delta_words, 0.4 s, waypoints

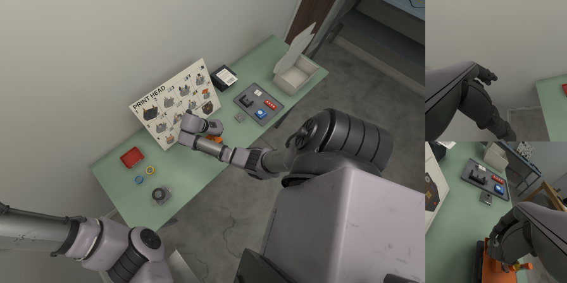R 5 831 392, 0 100 0, 94 0 35, 13, tips 15 31 124, 22 60 126, 5 59 125, -12 43 56, -28 40 51. L -465 415 -6, 0 100 0, 92 0 -40, 96, tips 15 12 123, 26 -105 124, 5 -106 125, -16 -106 122, -40 -102 103. Base. Head -66 68. Camera 1764, 0 93 38, 100 0 0

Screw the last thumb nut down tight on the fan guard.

R left 1 cw 3 close 1t500499500i500501500m500500499r500500500l500499501 L right 0 B500500500 E501500
